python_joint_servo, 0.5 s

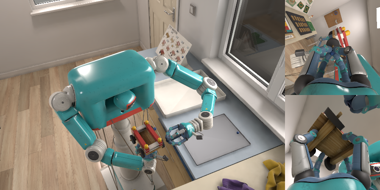R joints 33 -6 -47 57 20 98 -51, 384 0 363, 0 0 100, -100 0 0, 93, tips 0 -53 123, 39 0 123, 0 53 123, -41 0 124. L joints 37 52 -37 107 -37 43 -53, 426 89 364, 0 -100 0, 39 0 92, 8, tips 0 10 122, 11 0 122, 0 -11 122, -11 0 122. Torso joints 532. Base. Camera 919 -254 1203, -66 31 -68, 48 88 -6
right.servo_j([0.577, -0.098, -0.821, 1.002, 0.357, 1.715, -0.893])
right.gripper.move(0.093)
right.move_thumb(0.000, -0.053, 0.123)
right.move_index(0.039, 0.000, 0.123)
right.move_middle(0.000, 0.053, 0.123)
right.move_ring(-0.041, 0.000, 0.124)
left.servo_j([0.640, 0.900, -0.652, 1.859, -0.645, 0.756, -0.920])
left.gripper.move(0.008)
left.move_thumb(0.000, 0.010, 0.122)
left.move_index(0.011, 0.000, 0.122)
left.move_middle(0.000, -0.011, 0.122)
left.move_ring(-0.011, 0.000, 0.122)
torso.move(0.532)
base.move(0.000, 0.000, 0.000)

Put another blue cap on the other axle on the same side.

right.servo_j([0.577, -0.098, -0.821, 1.004, 0.357, 1.713, -0.893])
right.gripper.move(0.078)
right.move_thumb(0.000, -0.012, 0.114)
right.move_index(-0.010, 0.004, 0.094)
right.move_middle(0.000, -0.002, 0.103)
right.move_ring(0.008, 0.004, 0.094)
left.servo_j([0.683, 0.865, -0.693, 1.862, -0.678, 0.705, -0.889])
left.gripper.move(0.000)
left.move_thumb(0.000, -0.001, 0.116)
left.move_index(-0.005, 0.001, 0.113)
left.move_middle(0.000, 0.004, 0.112)
left.move_ring(0.006, 0.001, 0.112)
